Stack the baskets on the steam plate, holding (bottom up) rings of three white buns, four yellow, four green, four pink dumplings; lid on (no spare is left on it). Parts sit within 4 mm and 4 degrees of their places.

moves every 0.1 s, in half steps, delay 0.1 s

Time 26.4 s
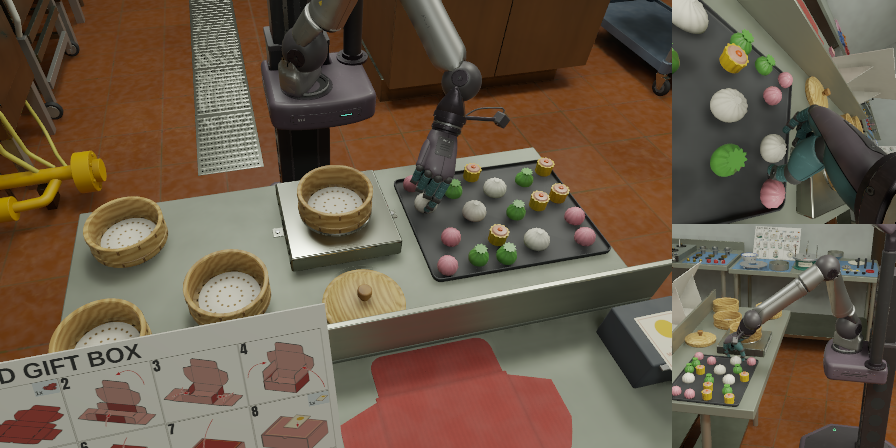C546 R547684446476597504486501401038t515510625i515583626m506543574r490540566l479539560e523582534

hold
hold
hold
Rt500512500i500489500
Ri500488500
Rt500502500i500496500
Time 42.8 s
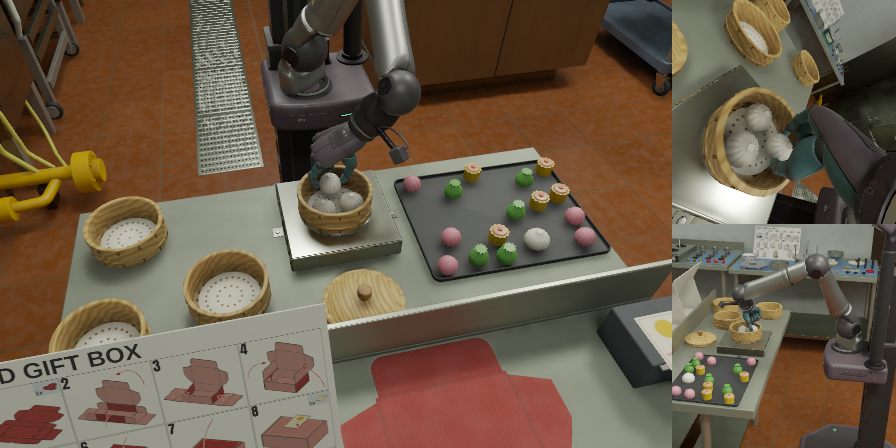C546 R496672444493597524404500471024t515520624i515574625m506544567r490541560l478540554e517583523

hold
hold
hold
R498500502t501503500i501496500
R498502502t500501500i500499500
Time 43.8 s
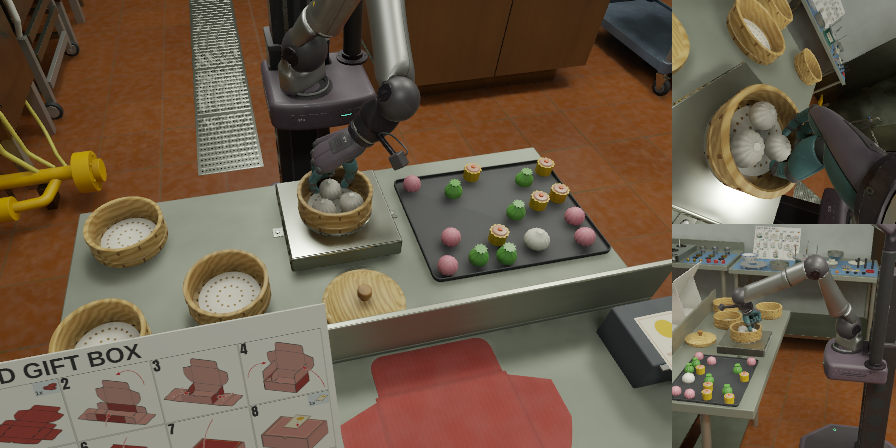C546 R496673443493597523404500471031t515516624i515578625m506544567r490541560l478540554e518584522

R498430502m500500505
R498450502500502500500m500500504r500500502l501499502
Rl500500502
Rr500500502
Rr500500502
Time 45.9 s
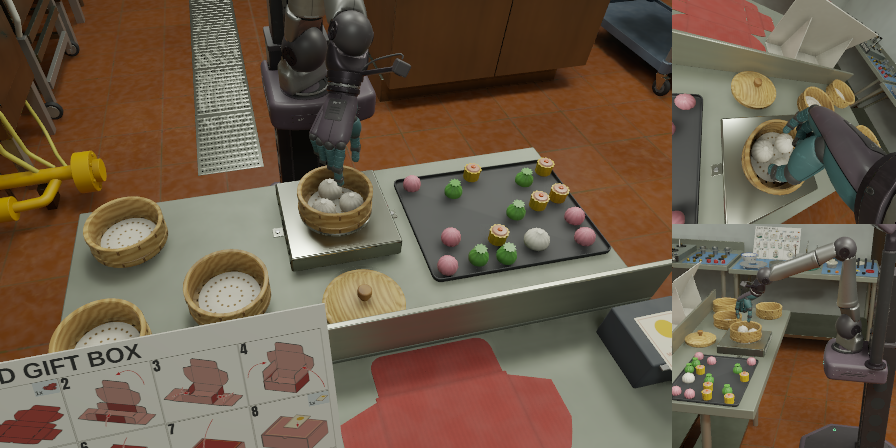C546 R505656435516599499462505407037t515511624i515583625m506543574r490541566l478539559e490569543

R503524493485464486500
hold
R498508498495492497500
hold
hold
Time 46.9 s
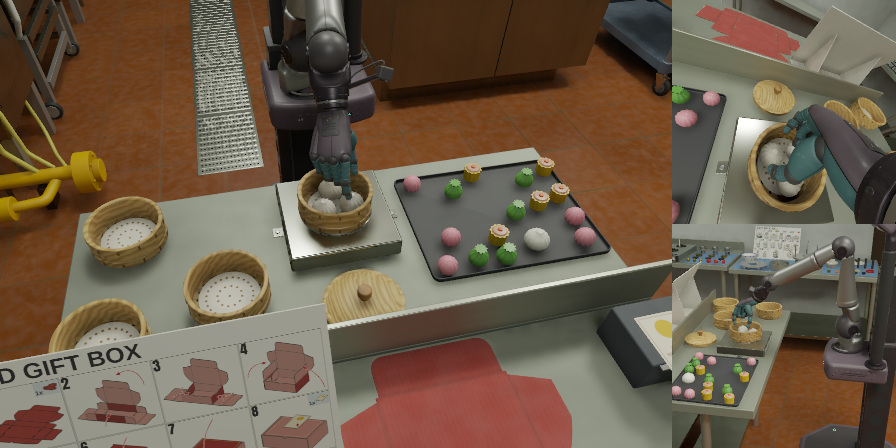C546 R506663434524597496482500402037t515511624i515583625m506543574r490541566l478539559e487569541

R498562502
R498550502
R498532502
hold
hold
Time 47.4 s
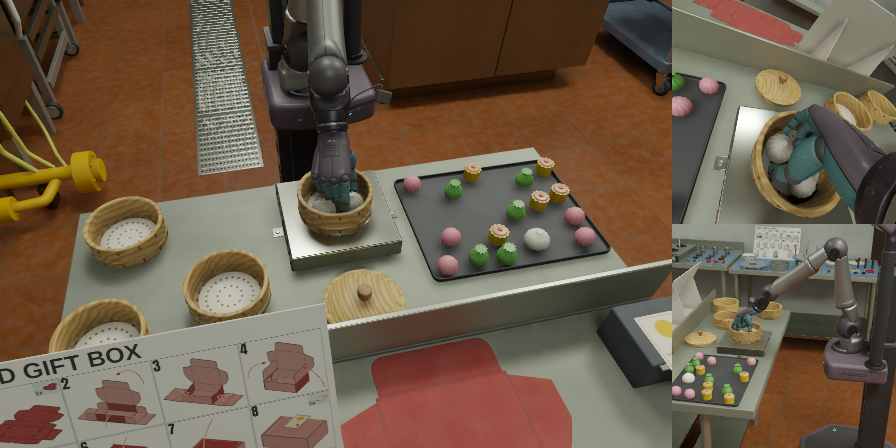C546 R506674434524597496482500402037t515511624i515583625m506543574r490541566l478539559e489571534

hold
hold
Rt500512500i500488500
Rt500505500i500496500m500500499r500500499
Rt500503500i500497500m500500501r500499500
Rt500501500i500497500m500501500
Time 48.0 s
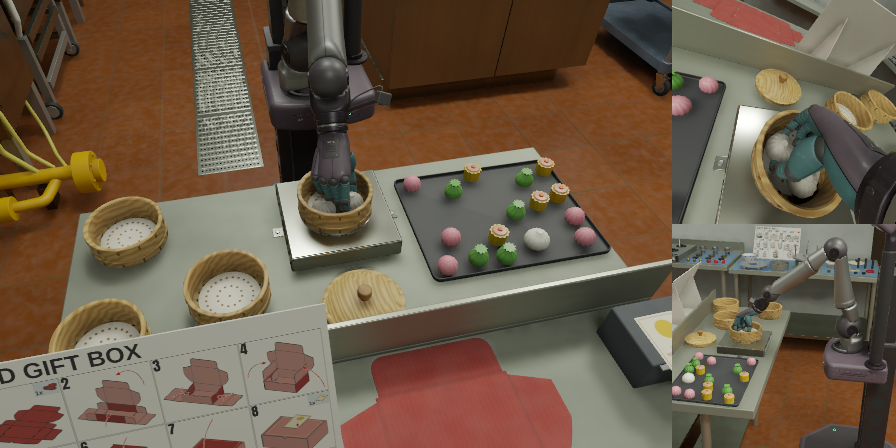C546 R506675434524597496482500402029t515516625i515577625m506543574r490541566l478539559e490571533

Rt501504499i501494499m500500498r500500498l501500498
Rm500500497r500500497
R498496502t500505499i500495499m500500497r500500497l500500497
R498492502i500496500m500500497r500500497
R498486500t500505500m500500497l500500498
R498482500m500500497r500501498l500501498
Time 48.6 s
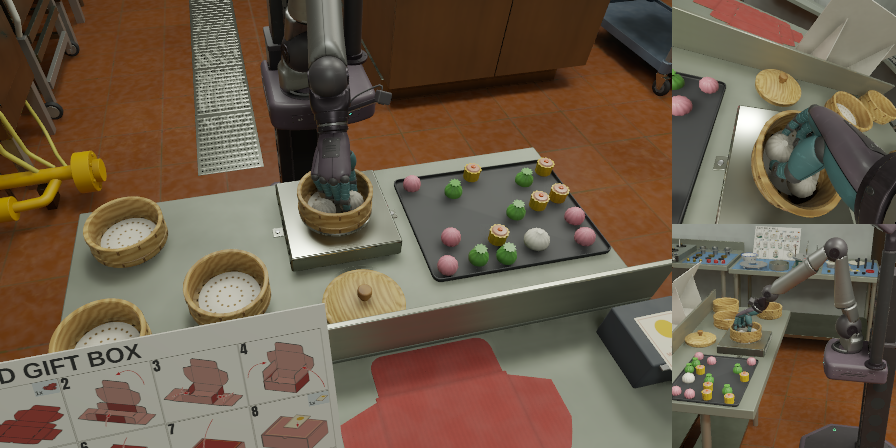C546 R506674434524597496482500402027t515517624i515575625m506544570r491540562l479539556e489571534

R500484500
R502488498t500505499i500494499r499501499
R504496497
R502504498
R500510500
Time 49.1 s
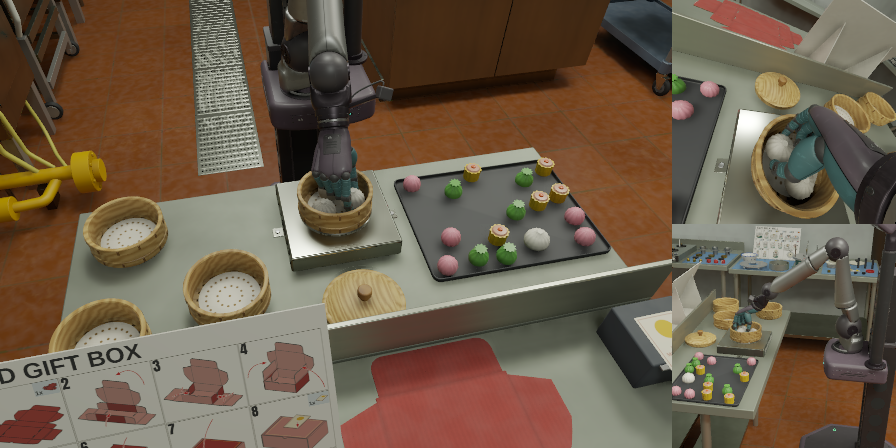C546 R506672434524597496482500402026t515518624i514574625m506544568r490541560l478540554e490570535

R498512502
R498512502
R498510502
hold
hold
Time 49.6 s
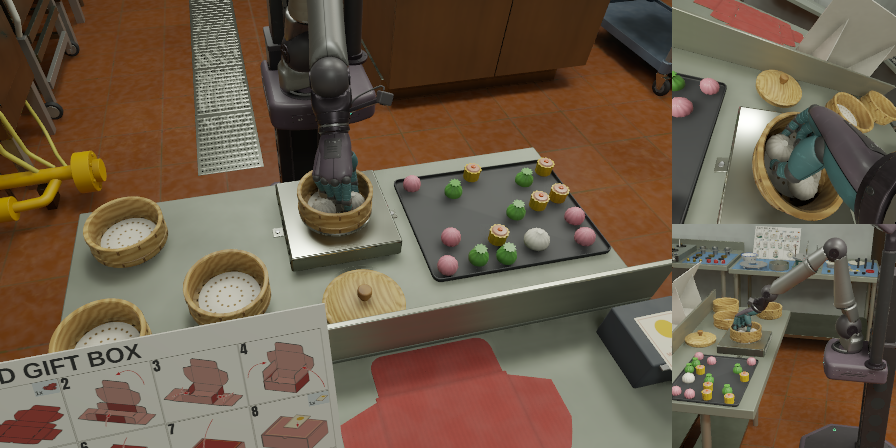C546 R507674434524597496482500402026t515518624i514574625m506544568r490541560l478540554e490571533

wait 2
R498500502t500502500i501498500
R498502502t500499500i500501500
R498500502t500498500i500502500
R498494500t500496500i499504500
R498470500t500492500i500508500m500500502r500500501l500500501
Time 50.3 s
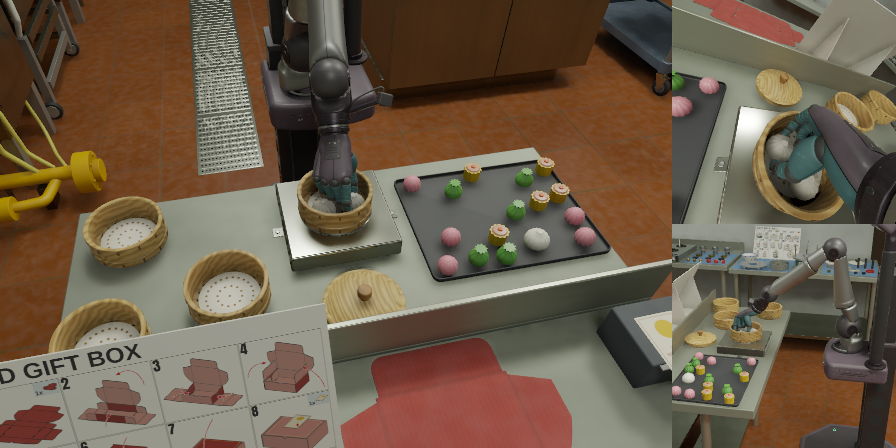C546 R507675434524597496482500402027t515517624i515575625m506544568r490541560l478540554e490571533

R498446500t500494500m500500504r500499503l500500502
R498428502m500500505r500499504
R498430502i500502500m500500504l500500502
R498450502r500500502
Rr500500502l500500502
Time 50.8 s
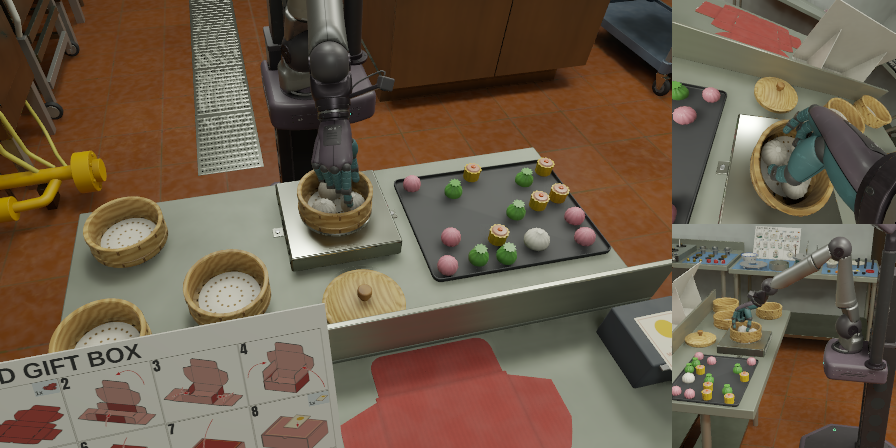C546 R507665434524597496482500402038t515510624i515583625m506544573r490540564l478540557e488570538

R498490502m500500501
hold
Rl501499501
hold
Rt500499501i501502501m500500501
Rt500495501i502507501m499501511r500499505l500500501
Rt500487501i504514501m498511533r499502526l501497512
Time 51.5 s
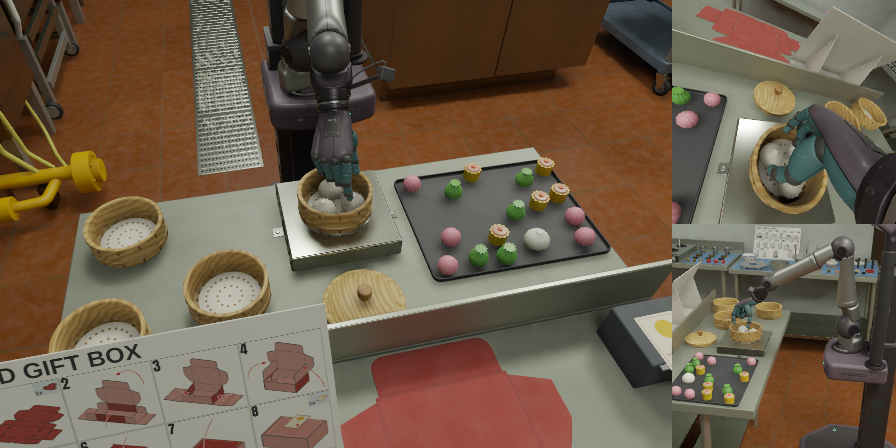C546 R507662434524597496482500402039t515510624i515584625m506544574r490540566l478539559e488569540

Rt500482499i505515499m498541546r497529551l499508537
Rt500484498i504513498m499554537r498557548l495540547
Ri502508498m500543515r499557526l491561529
Rm500522501r500538503l495550506
Rm500512499r500518498l499525495
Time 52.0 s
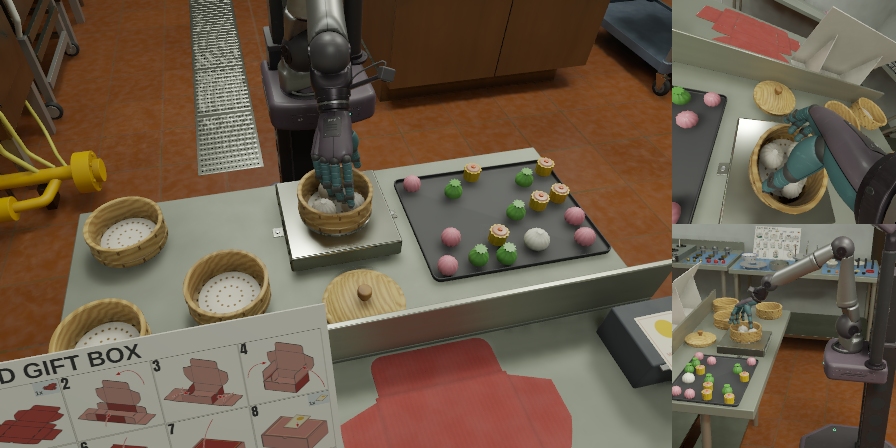C546 R507662434524597496482500402096t515489623i520604625m504594626r487589624l473576610e488569540

Rl501509496
R481494493498496500500t500511501i500484501m500488500r500490499l501491504
R452484478494488503500m500488500r500488500
R419482463491478506500t500514501i501488500m500488500r500490499l500489503
R399486454487470508500t500512500i501489500m500488500r500489500l500488501
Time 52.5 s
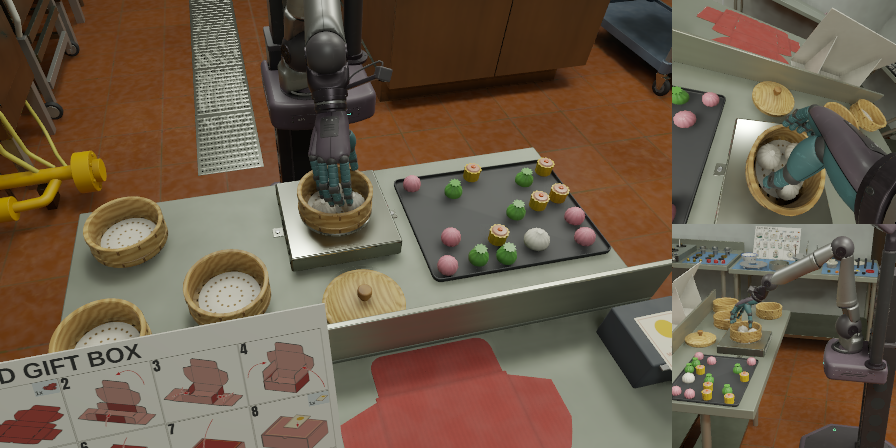C546 R504661432523597495484499401081t515497624i520592626m504594625r488596622l473591608e487569540

R388496450485464509500t500512500i500488500m500488500r500488500l499491500
R377500446482458511500t500512500i500488500m500488500r500488500l499494499
R366506440480454514500t500511500i500495500m500495500r500489500l499500499e451520425
R355508435478450514500t500503500i500497500m500495500r500495500l500499500
R349512433476448514500t500503500r500496500l500499500
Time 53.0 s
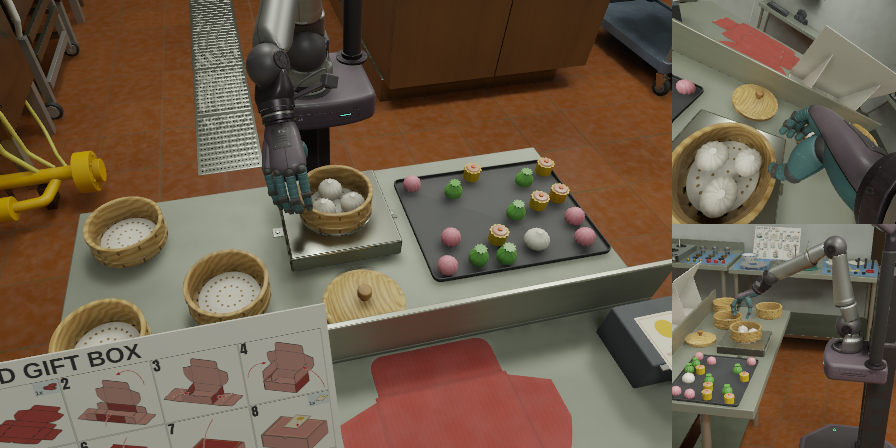C546 R481661421518598491509490401047t515515625i521576625m504578625r488579622l472579610e479571529

R351516434476448514500t500501500i500498500m500499500
R358524439478452514500t500501500i500499500m500499500
R384532451482460511500t500503500i500498500m500499500
R411542464485470509500t500501500i500501500
R446536479491480506500t500501500i500501500
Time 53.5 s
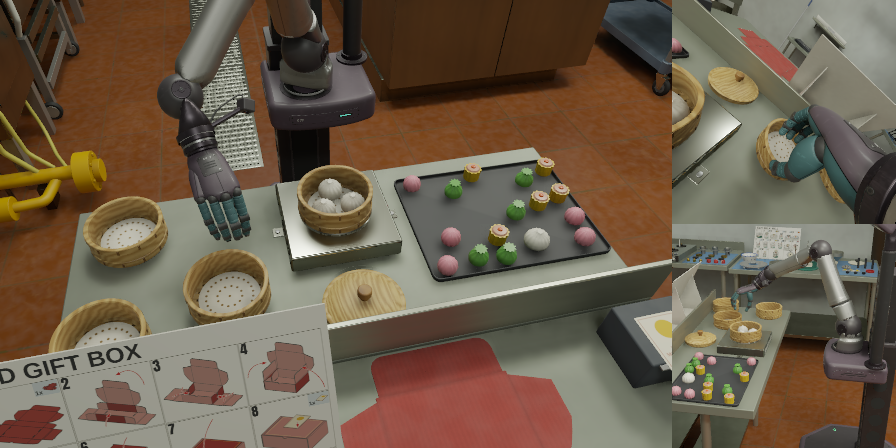C546 R452665407513598483544478413042t515518625i521574625m504575625r488576622l472578610e463581510

R472524491i500501500
hold
hold
hold
hold
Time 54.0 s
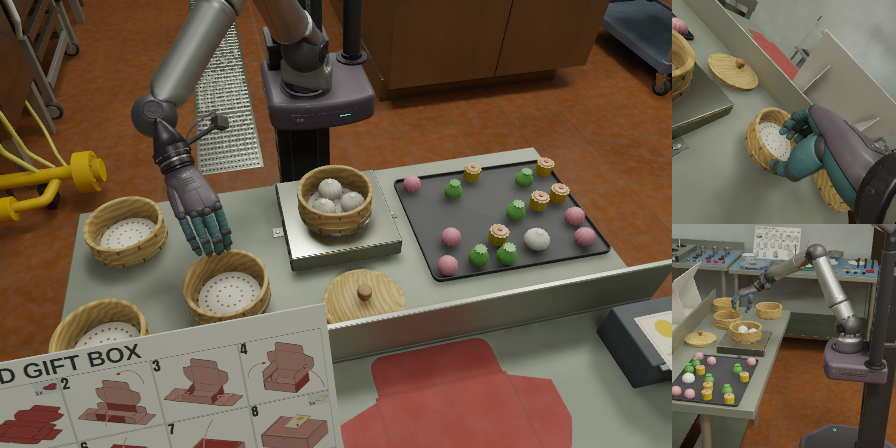C546 R445670404513597480552476418041t515519625i521575625m504575625r488576622l472578610e457585505

hold
hold
R502498502
hold
hold
R502498502
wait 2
R500528502t500503500i500497500m500498500r500497500l500499500
R500556502t500505500i500495500m500495500r500495500l500496500
R501574504t500505500i500495500m500495500r500495500
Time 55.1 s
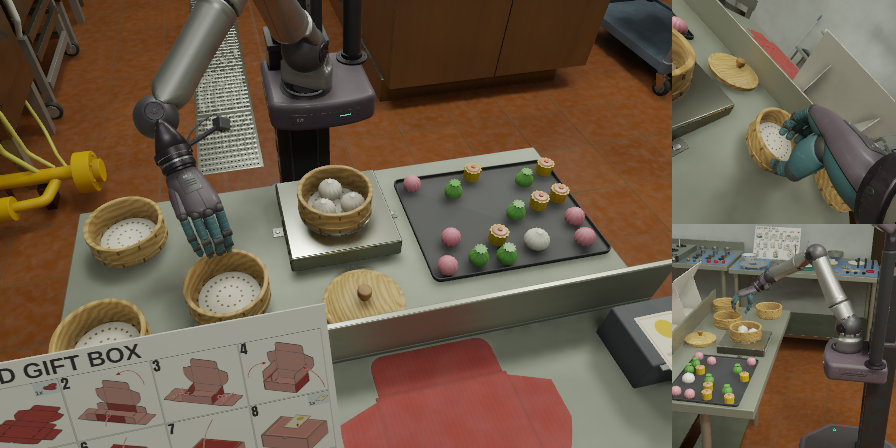C546 R446672404513597480552476418039t515520625i521573625m504574625r488574622l472577609e457585505

R500568502t500505500i500495500m500495500r500495500l500496500
R499546504t500502500i500499500m500499500r500496500l500495500
Rt500505499i500497500m500499500
Rt500502500i500498500m500499500
Rt500504499i500497499m500498499
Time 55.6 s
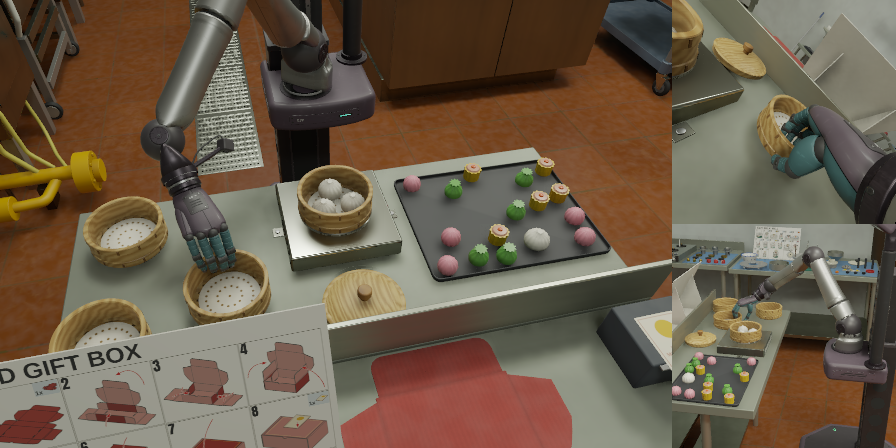C546 R445682405513597480552476418027t515527624i521568625m504569625r488567622l472570610e454589501

Rt500501500i500499500m500499500
Rt500499500m500499500
Rt500503500i500497500m500496500r500495500l501494500
Ri500495500m500495500
Rt500504500i500495500m500495500r500495500l500494500
Rt500503500i500496500m500496500r500495500l500494500
Rt500503500i500495500m500495500r500495500l500494500
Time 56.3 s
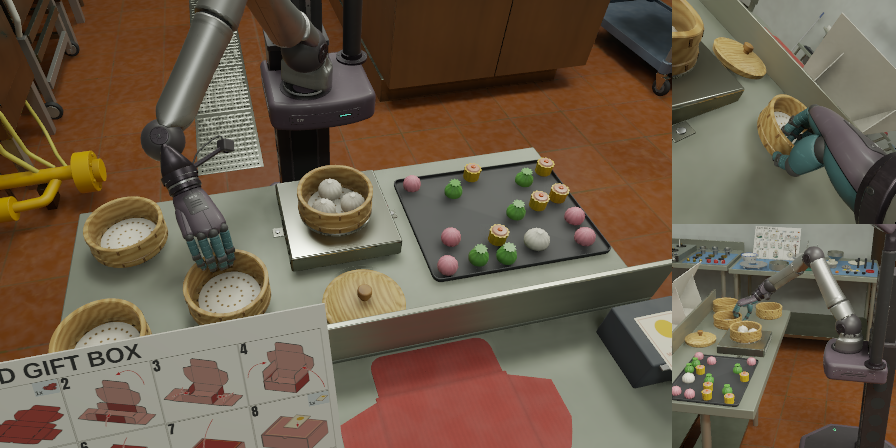C546 R445683405513597480552476418016t515531624i521562625m504563625r488562622l473564610e454589501

Rt500503500i500495500m500495500r500495500l500494500
Rt499503500i500495500m500495500r500495500l500494500
Rt499499500i500498500m500495500r500495500l500499499
Ri500500499m500495500r500495500
Rm500495500
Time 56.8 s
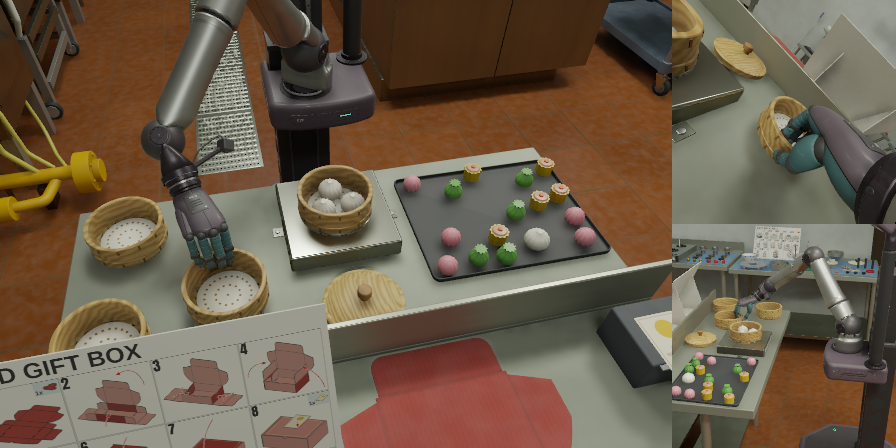C546 R445682405513597480552476418008t515533625i521557626m504555625r488554622l472556610e454589501

Rt501509498i500494498m500500499r500497500
Rt502517495i499490497m500499498
Rt502522492i499487496m500498498
Rr501496498
R502484502t501519493i499487495r501495497l500499500
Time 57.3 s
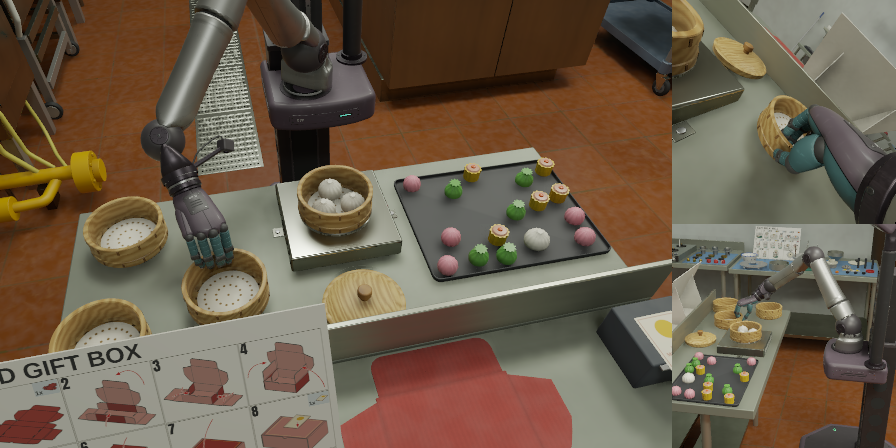C546 R445683405513597480552476418004t516536624i521556625m504552624r487551622l472557609e454589501

R503462504m500497498
R508432509498494500500r500496498e521478519
R515408518498484500500r500497499
R528394532500472498500
R543396548500466500500
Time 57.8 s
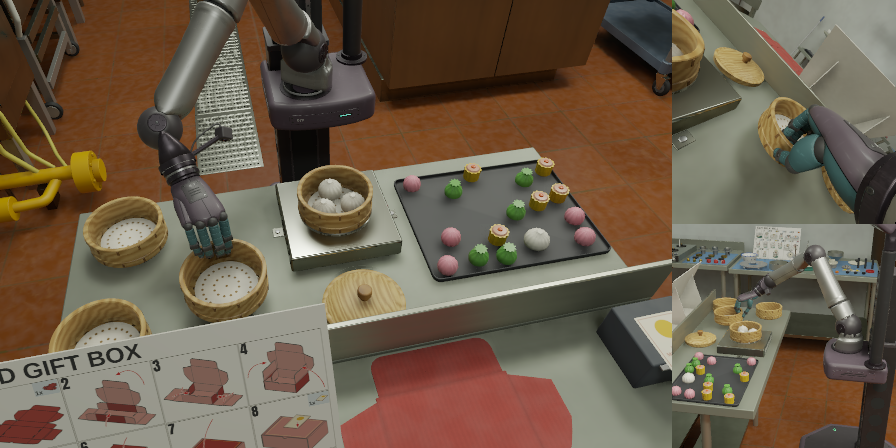C546 R447674405513597480554476420003t516536624i520556626m504552624r487550622l473557609e456586504

R557410561500462500500
R570428575500460500500
R577448584500458500500t499519493r501496498
R583464591500458498500
R587476593502460498500
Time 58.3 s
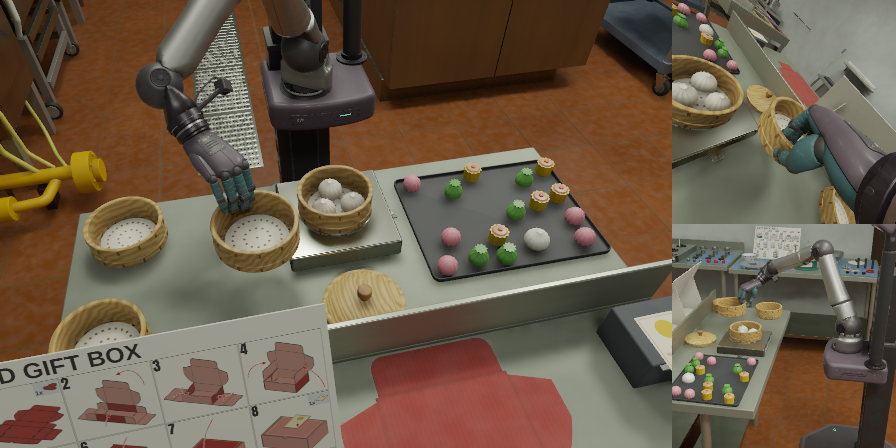C546 R458657418518597484573476436003t516536624i520556626m504552624r487550622l473557609e461579514

R589484594502460498500
R587490593500460500500
R584494589500460500500
R572500579500466500500
R560508567502474498500
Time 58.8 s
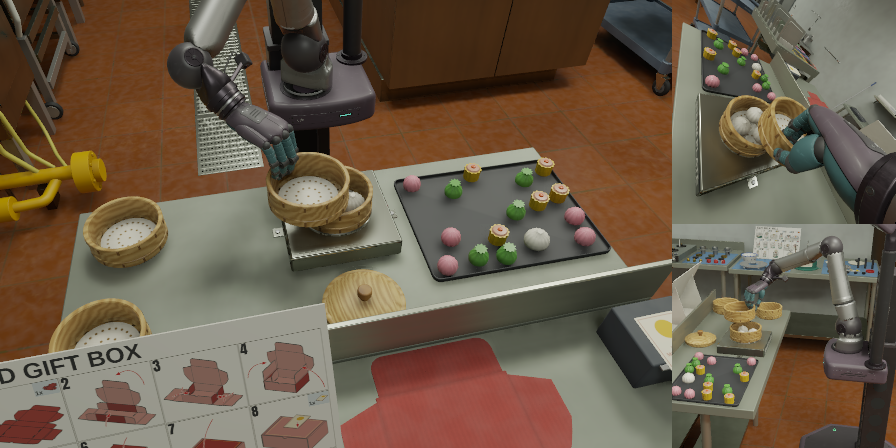C546 R476653437521597490588476460003t516536624i520556626m504552624r488550622l473557609e467573525

R541510548500484498500
R523506529t498518493
R510502512500496500500
hold
hold
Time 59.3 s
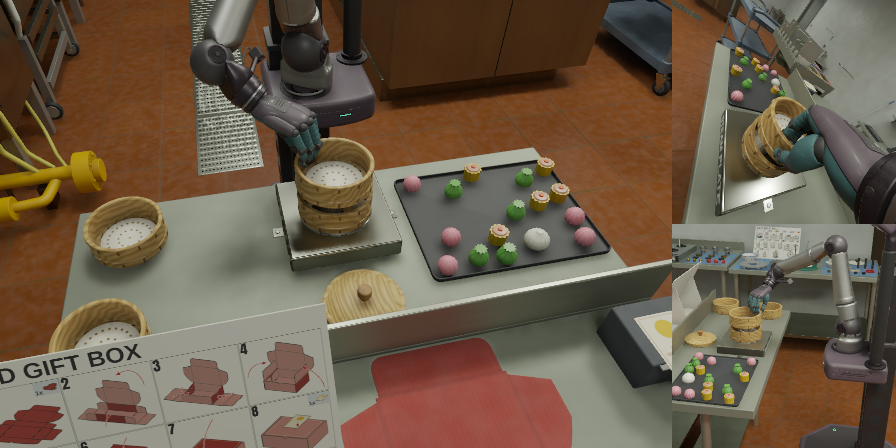C546 R484655446523597492592476471003t516536624i520556626m504552624r488550622l473557609e469572529

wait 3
R498498500
hold
hold
R498498502
hold
Rt497518493m500498499
hold
R498500502
R501508504
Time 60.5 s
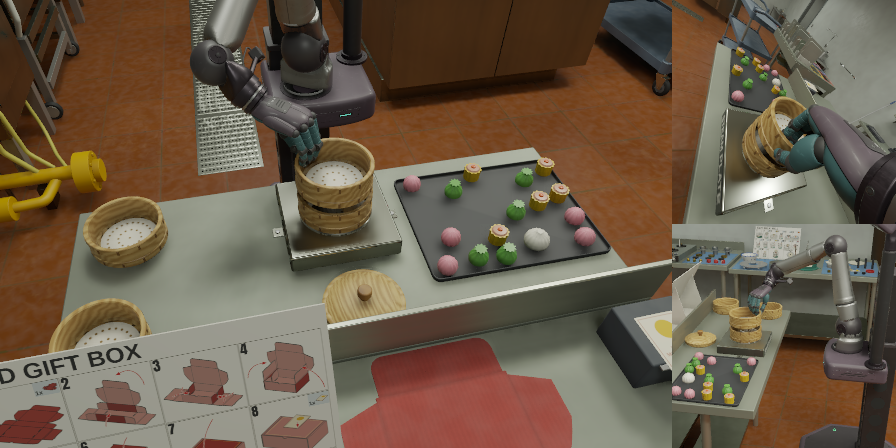C546 R484655446523597493593476471003t516536624i520556626m504552624r488550622l473557609e469572529

R503520504
R503526504
R501528504
R500520502
R498510502
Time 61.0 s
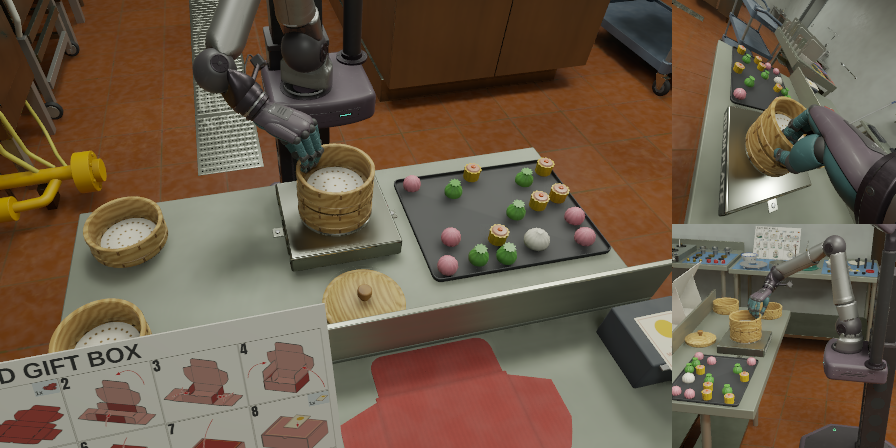C546 R485659446523597493593476471003t516536624i520556626m504552624r488550622l473557609e469572528

hold
hold
R500500502t497513495i501490496r500497498l499499500
Rt499504499i500497499m500499500r500499499l500499500
Rt500499500i499501500m500501500r500501500l500501500
R498498502t500497500i499503500m500504500r500503500l500503500
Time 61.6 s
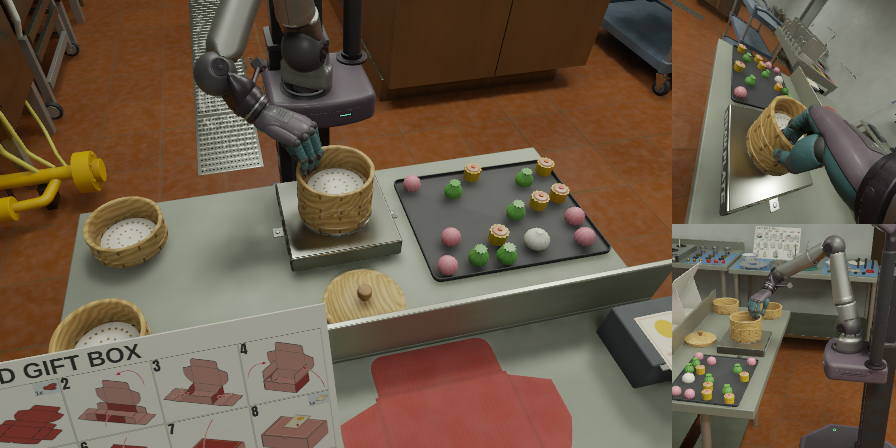C546 R485660446523597493593476471004t516535624i521556626m504552624r487551622l472557609e468573527

Rt500496500i500505500m500506500r500504500l499505500
R498492502t499489500i501513500m500513501r500517500l500512500
R500468502t499492500i501510500m500512501r500515500
R500442502t500496500i501506500l501508500
R500424502m500504501r500504500
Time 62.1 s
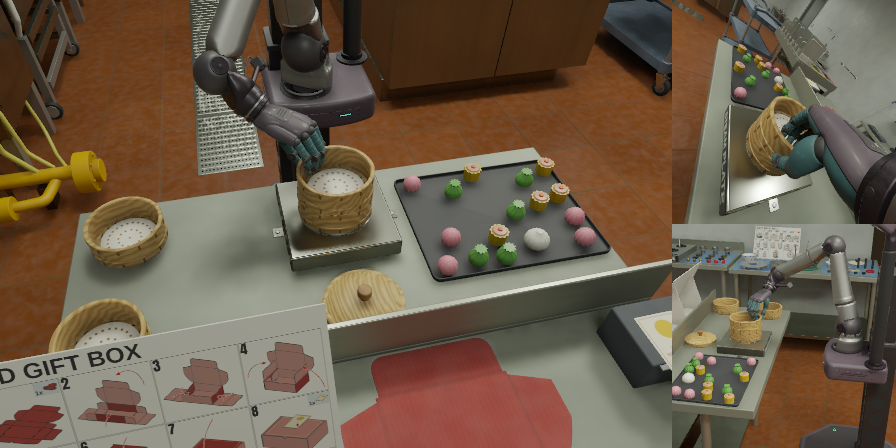C546 R485659446523597493593476471026t515526624i520568626m504564625r487565622l472568609e468572528

R498424502
R498444502
hold
hold
hold
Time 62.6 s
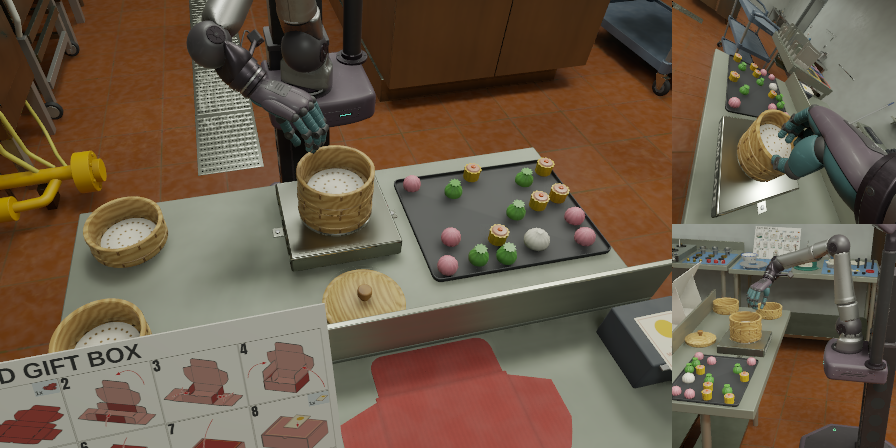C546 R485646446523597493593476471028t515525624i521569626m504568626r487569622l473571609e471571532

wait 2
Rt500496501i500505501m500496498r500499499
Rt499485502i498517502m501484486r501487493l501494499
Rt500472501i496528500m502478470r502474476l504480489
Rt500469498i495527498m502482459r503473456l507468468
Rt500478497i496519496m502492466r502485459l505476459
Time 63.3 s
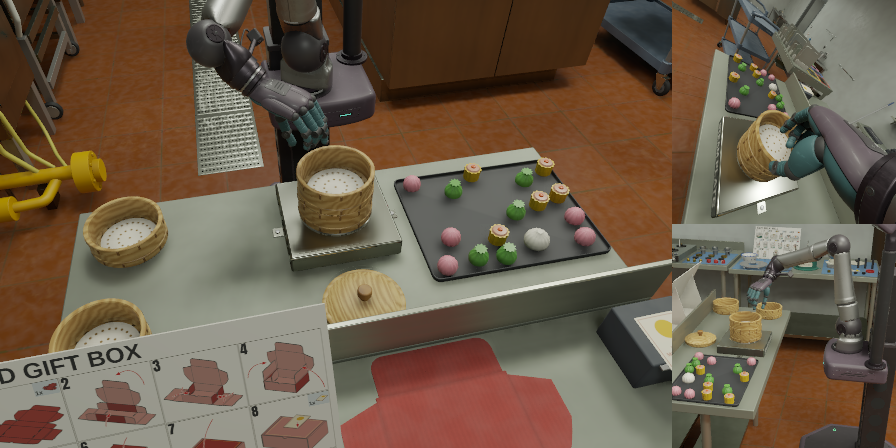C546 R485646446523597493593476471044t515510626i519586628m505551609r488553611l475562606e471571532

Rt500489497m501498484r501498473l501491465
Rm500499494r500501491l500500485
Rm500500497l500502495
Rr500500498l500501497
Rl500500498
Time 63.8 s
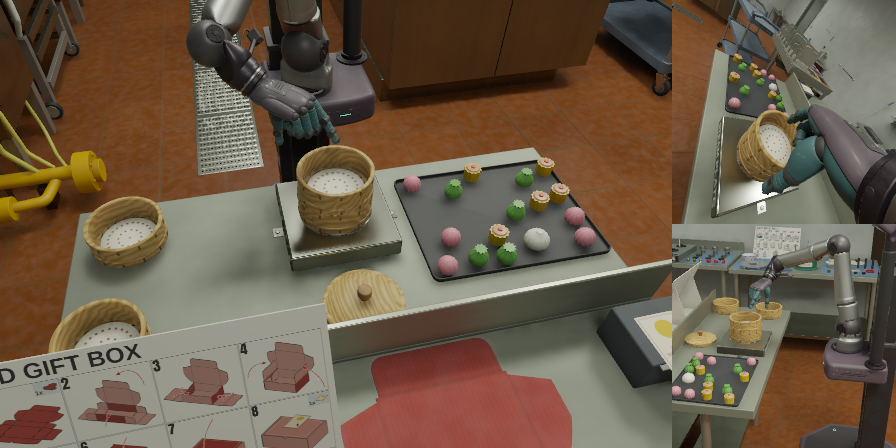C546 R485646446523597493593476471071t515488623i515605624m506543575r490539568l479539561e471571532

hold
Rr500501499
R518494497t500518502i500482502
R553486489498500502500
R596484478499502506500t500515501i500486501
R631490470497502509500t500511500i500489500
R654500464496502511500t500502500i500499500
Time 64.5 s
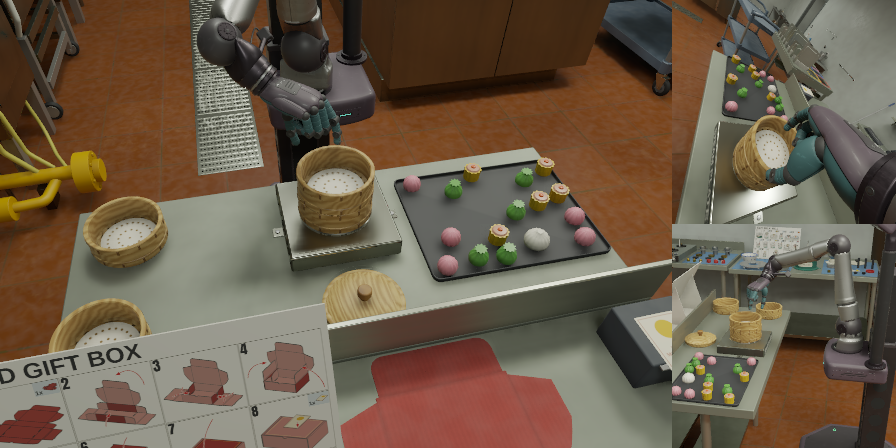C546 R491645445522597493593477471046t515505625i515588626m506543574r490540566l479539560e472570533

R664508462494500513500t501509500i501492500m500500498r500500498l500500498
R668512461494500513500t500504500i500496500m500501500r499500500l500500499
R668514461494502513500i500497500
R668514459494502511500i500497500m500500501r500500501
R668514459494502511500t501508499i501489499m500500498r500500499l501501499
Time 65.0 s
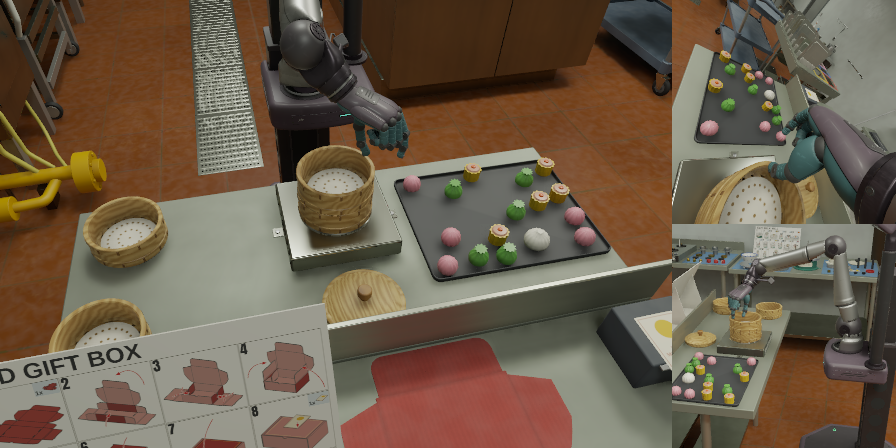C546 R524646436513599490594485471033t515514625i515579626m506544574r490540566l478539559e477571529

R670516461494502511500t500502500i500499500m500499500r501500500l500500501
R668520461494502513500l500500501e578534432
R664534462494502513500m500500501r500500501e590542432
R656556463494502513500e600552430
R635582469494500511500t500499500e594556435
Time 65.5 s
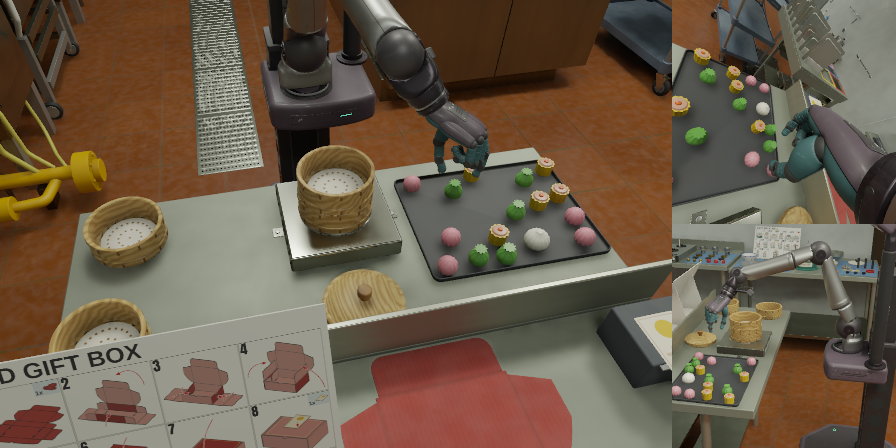C546 R558651428503599487595493470029t515516625i515577626m506543574r490540566l478539560e490577515

R605604476494500511500
R568612484495500509500
R537606490495502507500
R515580495497502505500
R504546499
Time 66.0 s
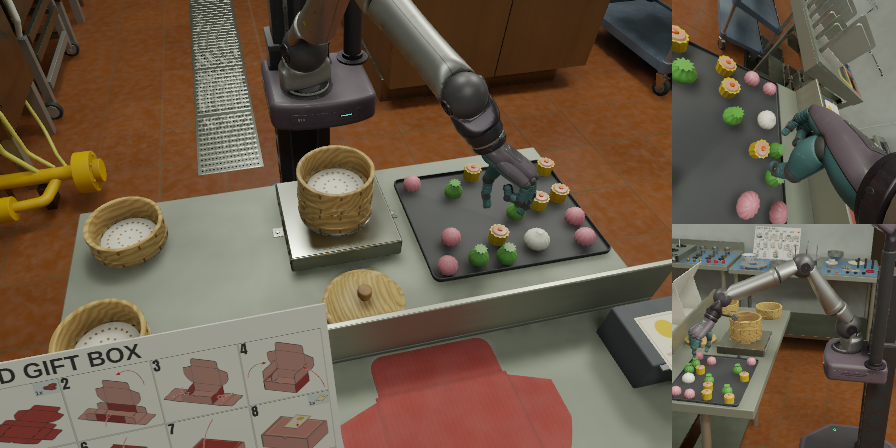C546 R579670423496599484595499470030t515515625i515578626m506544574r490540566l478539560e506588504

hold
hold
R498500502
hold
R498502502
R498522500
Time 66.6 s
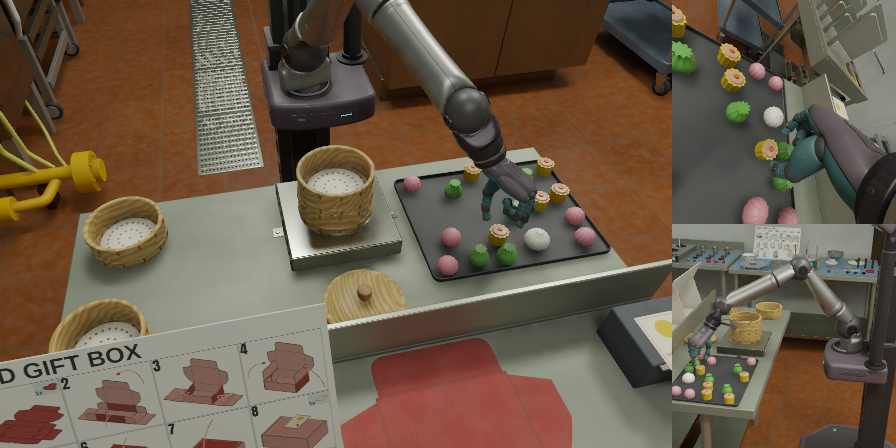C546 R580676423495598483595500469030t515515625i515578626m506544574r490540566l478539560e507590502

R498544500
R498556500
R498554500
R498536500
hold
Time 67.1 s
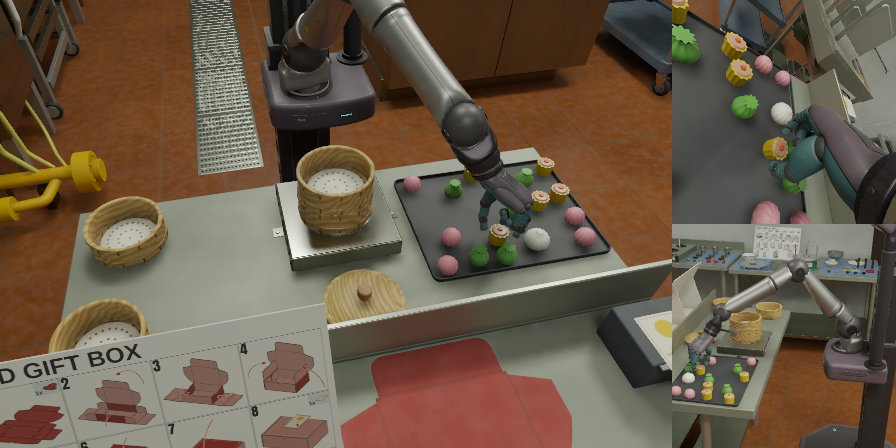C546 R580684423495599484595500469030t515515625i515578626m506544574r490540566l478539560e508592499

hold
hold
hold
Rt500513500i500487500
hold
Rt500511499i500492499
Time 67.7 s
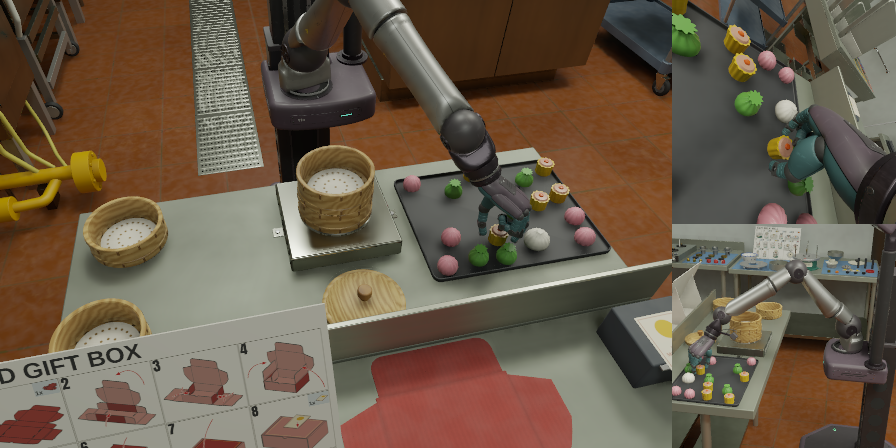C546 R580687423495598483595500469026t515518625i515575626m506544574r490540566l478539560e508593498

Rt500502499i500495499
Rt501504499i501492498m500500498r500500498l501500498
Rm500500497r500500497l501500497
R496480501t501506499m500500497r500500497
R492450501m500500497r500500497l500500497
R476414502500502500500
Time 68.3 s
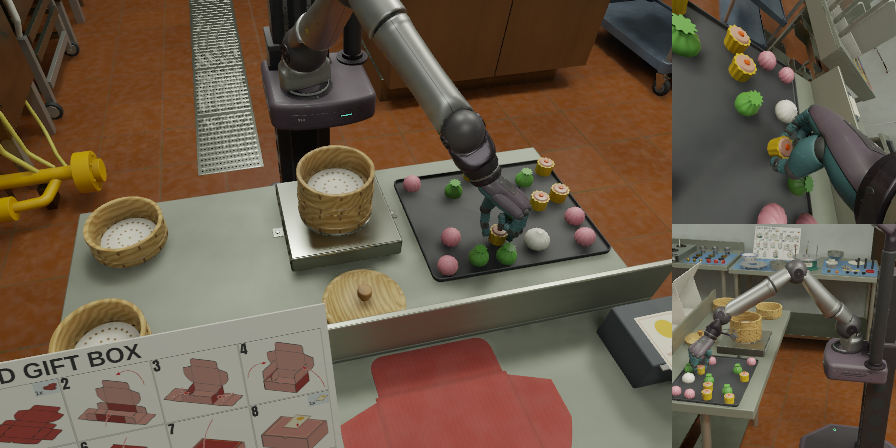C546 R580686423495599484595500469018t515523625i515568625m507544571r490540564l479539557e508593498

R454386504500510500500t500506499m500500497r500501498l500501498
R422376507500516500500
R394384510500520500500
R372404512500522500500r500501499
R356424512500522500500
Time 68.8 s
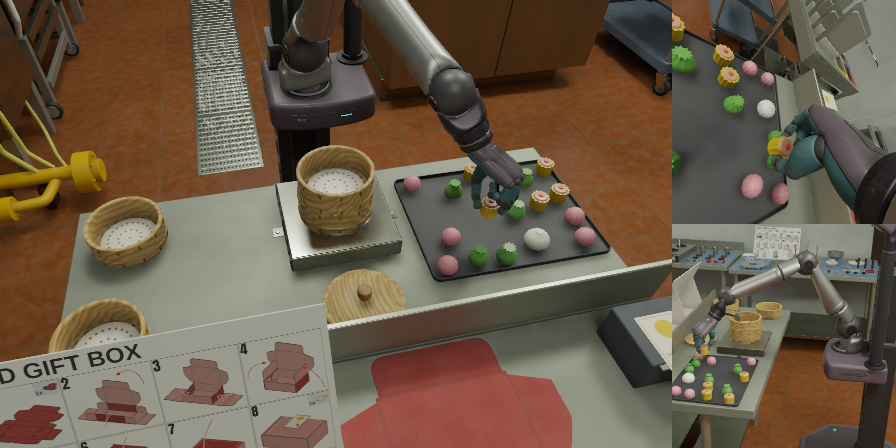C546 R570666423494598484593500463017t515523625i515567625m507544568r490541561l479540555e501583509

R348438514500522500500
R344448514500522500500
R342452515502522502500
R340454515502522502500
R340454513500522500500
